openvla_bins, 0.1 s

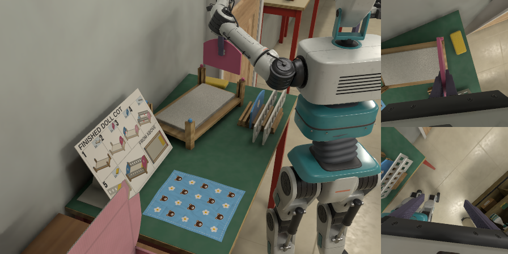R 768 -366 1786, 0 82 58, 98 -11 15, 128. L 150 -356 1960, 0 81 58, 59 -47 66, 8. Base. Camera 1103, 0 -82 -58

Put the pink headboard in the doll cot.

128 128 128 128 128 128 255 128 131 130 128 128 128 0 128 128 128
